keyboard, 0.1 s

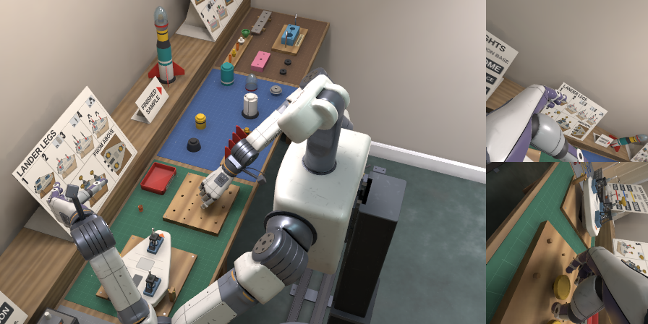R -94 1496 1255, -38 89 25, -54 0 -84, 37, tips 15 11 124, 15 82 125, 7 44 74, -10 40 66, -21 39 59. L -369 1006 882, 13 26 96, 96 -26 -6, 96, tips 15 12 123, 21 -106 124, 4 -106 125, -13 -107 122, -28 -104 102. Camera 2364, 1 72 69, 100 -1 0

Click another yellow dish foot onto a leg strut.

R> x4 thumb 0 5 0 index 0 -5 0
